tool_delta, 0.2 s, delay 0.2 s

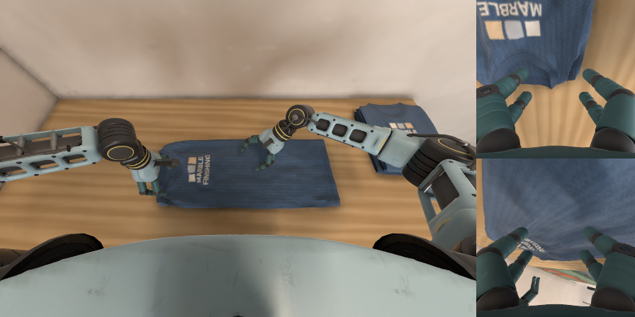R 54 568 305, -57 80 -18, 62 28 -73, 70, tips 18 -43 131, 19 43 131, -19 43 131, -19 -43 131. L -243 520 201, 0 100 0, 0 0 -100, 69, tips 18 42 131, 19 -43 131, -19 -43 131, -19 43 131. Base. Head 0 62. Camera 636, 0 88 47, 100 0 0

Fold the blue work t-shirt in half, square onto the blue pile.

R500442501460528434501t500501500i500500500m500500500r500500500 L500500500500500500501t500500500i500500500m500500500r500500500 B500500500 E499499
